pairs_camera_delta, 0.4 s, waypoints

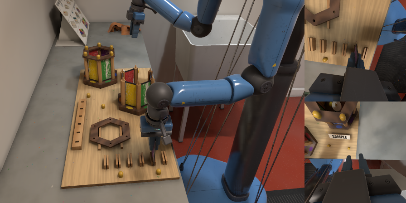R -93 -338 1344, -19 77 62, -37 -64 68, 23. L 5 146 901, -6 73 68, 99 -4 14, 6. Base. Camera 726, 4 -82 -58

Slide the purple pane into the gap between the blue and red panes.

R: position x=+0 y=+0 z=+0 | L: position x=+1 y=-98 z=-53 rotation rx=-0.7 ry=-3.8 rz=+2.2 grip=-6 | base forward=+0 left=+0 turn_left=+0.0
